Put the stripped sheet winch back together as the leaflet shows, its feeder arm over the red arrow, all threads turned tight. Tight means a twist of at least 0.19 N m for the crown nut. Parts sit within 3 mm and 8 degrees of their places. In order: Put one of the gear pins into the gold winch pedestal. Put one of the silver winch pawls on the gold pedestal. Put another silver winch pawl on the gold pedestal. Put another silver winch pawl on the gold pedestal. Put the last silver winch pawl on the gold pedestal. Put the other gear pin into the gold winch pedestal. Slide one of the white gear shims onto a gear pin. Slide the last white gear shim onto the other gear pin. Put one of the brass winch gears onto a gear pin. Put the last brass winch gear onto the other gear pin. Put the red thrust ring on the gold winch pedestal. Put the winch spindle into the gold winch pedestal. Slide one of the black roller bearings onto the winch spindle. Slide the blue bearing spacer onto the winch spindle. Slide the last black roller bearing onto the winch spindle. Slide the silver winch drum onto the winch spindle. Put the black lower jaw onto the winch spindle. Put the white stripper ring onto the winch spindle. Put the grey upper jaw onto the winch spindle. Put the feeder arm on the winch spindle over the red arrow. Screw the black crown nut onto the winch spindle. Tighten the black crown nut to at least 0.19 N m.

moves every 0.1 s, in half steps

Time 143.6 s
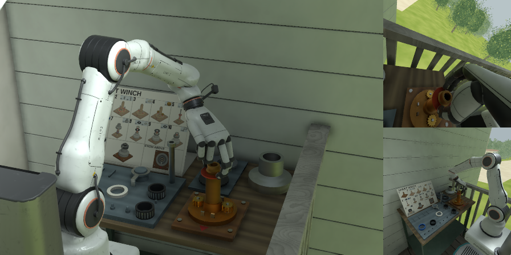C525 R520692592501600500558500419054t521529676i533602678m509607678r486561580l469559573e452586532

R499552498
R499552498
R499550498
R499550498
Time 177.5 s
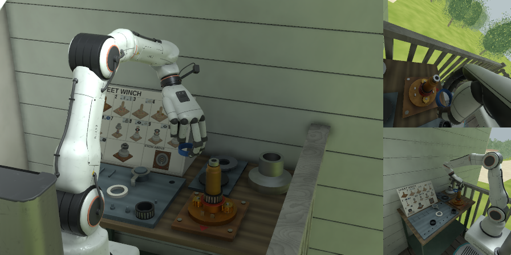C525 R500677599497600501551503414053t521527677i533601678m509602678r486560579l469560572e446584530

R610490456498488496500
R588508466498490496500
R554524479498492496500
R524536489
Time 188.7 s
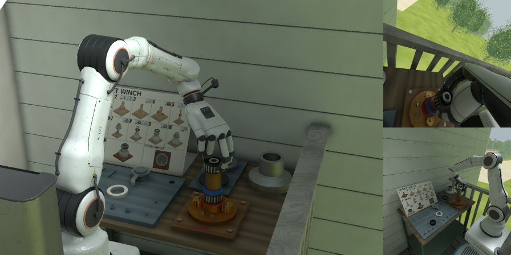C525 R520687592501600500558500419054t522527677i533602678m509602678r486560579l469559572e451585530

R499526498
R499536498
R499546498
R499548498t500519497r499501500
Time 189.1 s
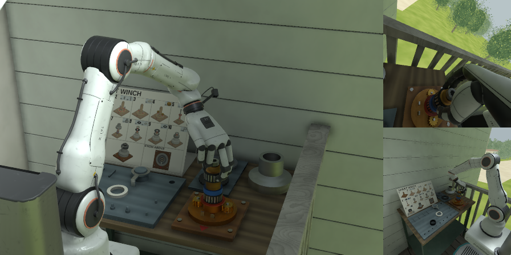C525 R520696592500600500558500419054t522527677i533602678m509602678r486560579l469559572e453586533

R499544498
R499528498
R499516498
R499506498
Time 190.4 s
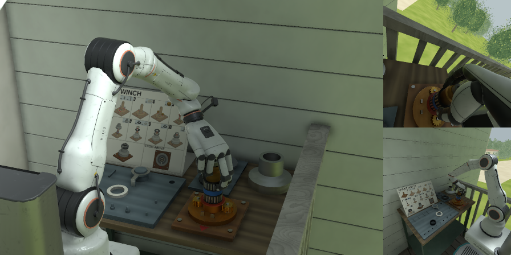C525 R520702592501600500558500419060t521524677i534604678m509606678r485561580l469559572e454588536

Rt500493500m500508500r500499506
Rt500497500m500506500r501495507l501497508
Ri500502500r500498507l500499505
R499490498t501501500r500499507l500500504
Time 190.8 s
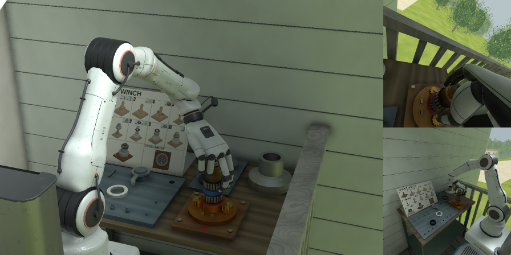C525 R520702592501600500558500419074t521518677i534614678m509614678r486557588l469556580e454588536

R499470498l501500502
R507454501501496502500t500498500i500502500m500502500r500500503l501500502
R520448506500490504500t500498500l501500502
R541454521501480506500t500496500i500505500m500504500r500500501l500500502
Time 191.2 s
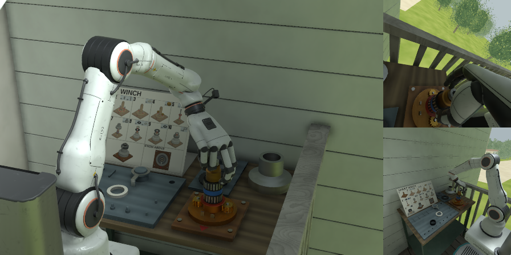C525 R522694593499600500561501421077t521517677i534615678m509616678r486557593l470556583e453586533

R561468542503470507500
R575484562503462507500t500496500i500504500m500504500l501499501
R582498577503458507500t500496500i500503500m500504500
R586510586504456505500t500496500i500504500m500504500
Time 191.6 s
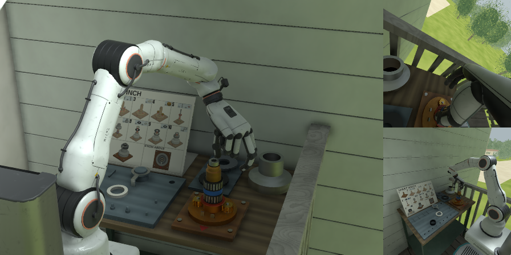C525 R536690606492600500580507440086t521513677i534620678m509620678r486557594l470555584e460591538

R587518587506454499500t500496500i500504500m500504500
R588520589507452497500t500496500i500504500m500504500
R585520588506452493500t500495500i500504500m500505500
R582520586507454490500t500496500i500504500m500504500
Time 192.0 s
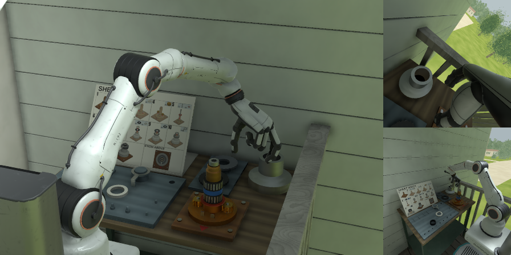C525 R555695625491600498595508471096t521508677i534625678m509626678r486557594l470555584e470602548

R576522582506456489500t500496500i500504500m500503500
R564524567506462489500i500502500m500502500
R547528549506472489500
R524522528507486490500
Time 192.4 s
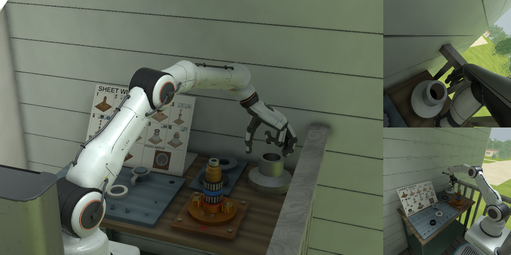C525 R569700640497600498600503498103t521504677i534629678m509629678r486557594l470555584e477613555

R510510513504494494500
hold
R497498499504500498500
R497498499
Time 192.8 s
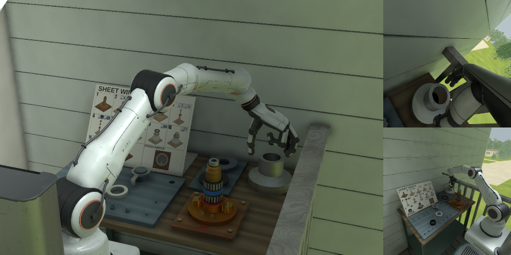C525 R571702642499600499600501501104t521504677i534629678m509629678r486557594l470555584e478614555

hold
R503508501
R509528509502500499500
R513544514503500496500
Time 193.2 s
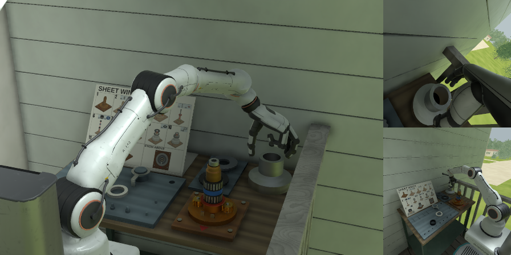C525 R572704643499600500600501501104t521504677i534629678m509629678r486557594l470555584e478616556

R510548511
R504538505t500504500i500496500m500495500
R501520502502500499500
R500504500t500504500i500496500m500495500
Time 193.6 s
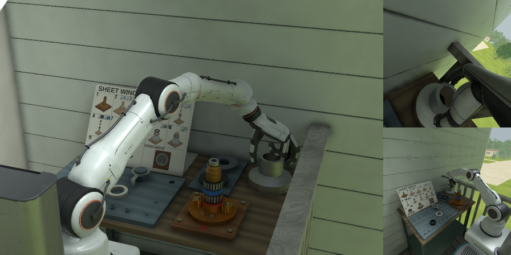C525 R573713645500600501600500501097t521507677i534626678m509625678r486557594l470555584e480620558

R499498498t500504500i500496500m500495500
Ri500496500m500495500
Rt500503500i500496500m500495500
Rt500504500i500496500m500495500
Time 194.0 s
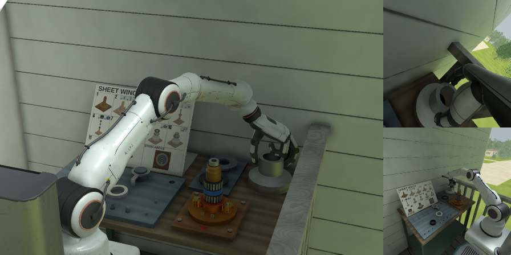C525 R574713645501600501600499501089t521510677i534621678m509620678r486557594l470555584e480620558

Ri500496500m500495500
Rt500504500i500495500m500500499
Rt500499500i500495500
Rt500503500i500499500m500497500
Rt501516499i499493499m500490499r500500497l500501498
Rt502529497i499487499m500485498r500500496l501500496
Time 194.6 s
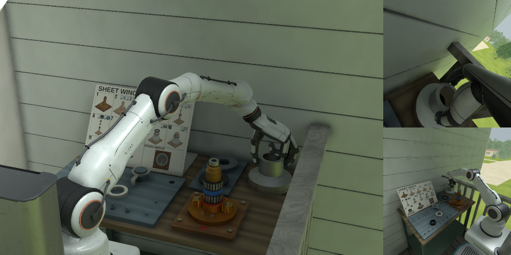C525 R574713645501600501600499501081t521514677i534616678m509617678r486557592l470556583e480620558

Rt502533496i499484499m500483497r500500496l501501496
Rr500500496l501501496
Rt501534495i498482498m499481496r500500496l501501496
Rr500501496
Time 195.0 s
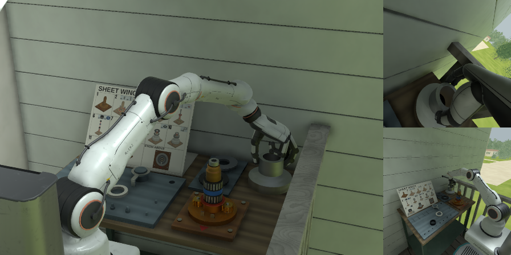C525 R574713645501600501600499501079t521515677i534615678m509616678r486557587l470557578e480620558

R497498499i498483498r500501496l500501497
hold
Rt502534495r499501496l500501497
hold
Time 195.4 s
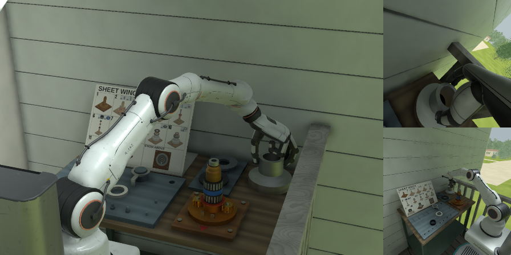C525 R574713645501600501600499501079t521515677i534615678m508616678r486558582l470558574e480620558

Rr500501497l500501498
R497494499
R497476499r500502498l500501499
R496454497
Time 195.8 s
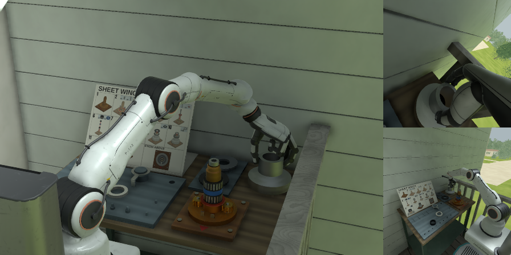C525 R573712644500600501600500501079t521515677i534615678m508616678r486560580l469559573e480620558

R493434494502502499500
R489420490502506499500
R476418478500510500500
R462416467498516501500
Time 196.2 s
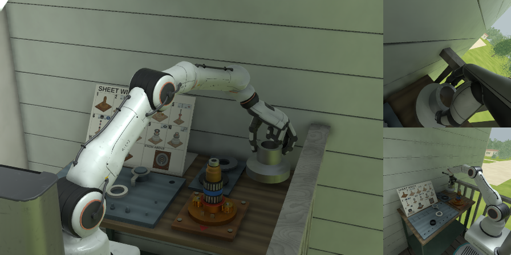C525 R570697641501600502600499495079t521515677i534615678m508616678r486560580l469560572e477613555

R452416458498520501500
R450416455498522501500
R449418451498522501500
R447422452498520501500
